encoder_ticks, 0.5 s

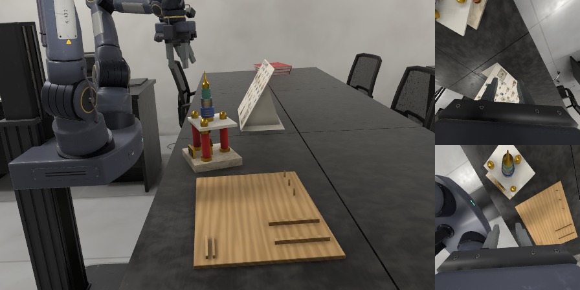R joints -71 17 -36 99 -6 79 150, 336 -40 357, 0 0 -100, 92 -39 0, 35. L joints -61 -21 -37 123 -57 80 83, 333 318 335, 30 33 -90, -74 67 0, 42. Torso joints 504. Base. Camera 472 -1220 483, -3 95 -31, 100 1 -6
1237,2237,1635,3179,1974,2945,3752,35,1359,1814,1621,3446,1400,2962,2998,42,504,0,0,2048

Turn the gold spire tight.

done
